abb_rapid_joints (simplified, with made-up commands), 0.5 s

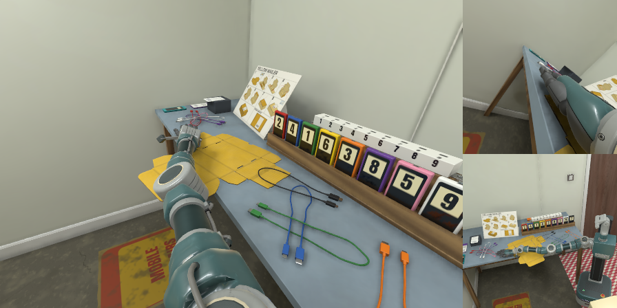R joints 72 59 81 22 -43 -26 -21, 365 -952 762, 18 -45 -87, 27 -83 48, 29, tips 55 104 75, 26 142 99, 4 153 103, -17 145 98, -40 123 85. Torso joints 440. Base. Head -84 28. Camera 62 -97 1189, 9 -88 -47, -99 -11 0
MoveAbsJ [71.8,58.7,81.1,22.1,-43.3,-25.7,-20.8], v10, fine, tool0;
g_MoveTo 28.6;
Set_thumb [55.3,103.8,74.6];
Set_index [26.5,142.0,99.0];
Set_middle [4.3,152.8,103.1];
Set_ring [-17.2,144.6,97.9];
Set_little [-40.2,122.6,85.4];
Set_torso [439.7];
Set_base [0.0,0.0,0.0];
Set_head [-83.9,28.0];

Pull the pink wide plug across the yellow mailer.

MoveAbsJ [71.9,62.6,78.8,13.9,-48.1,-22.6,-13.0], v80, fine, tool0;
g_MoveTo 29.7;
Set_index [26.8,144.5,95.6];
Set_middle [4.3,153.2,101.3];
Set_ring [-17.2,144.7,97.7];
Set_little [-40.3,122.6,85.4];
Set_base [0.2,-0.1,0.0];
Set_head [-83.8,28.0];
